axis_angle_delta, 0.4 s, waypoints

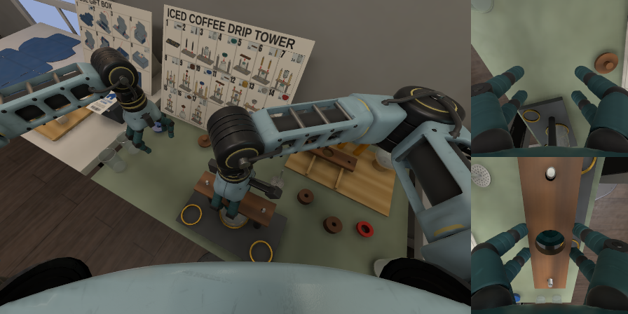R 277 4 911, 0 1 -100, -90 45 1, 50, tips 19 -32 131, 19 34 131, -19 34 131, -19 -33 131. L 463 240 891, 0 0 -100, 71 -71 0, 62, tips 19 39 131, 19 -39 131, -19 -39 131, -19 39 131. Base. Head 0 58. Camera 122 1 1334, 53 0 -85, 0 -100 0

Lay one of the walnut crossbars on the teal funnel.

right position: 0.0 0.0 0.0; rotation: 0.14 -0.10 -0.98 0.5; gripper: 6.4; thumb: 0.0 -0.8 0.0; index: 0.0 0.8 0.0; middle: 0.0 0.8 0.0; ring: 0.0 -0.8 0.0
left position: 0.0 0.0 0.0; rotation: 0.68 -0.32 -0.66 0.5; gripper: 6.2; index: 0.0 0.0 0.0; middle: 0.0 0.0 0.0; ring: 0.0 0.0 0.0
base: 0.0 -0.1 0.1
head: -0.1 -0.1
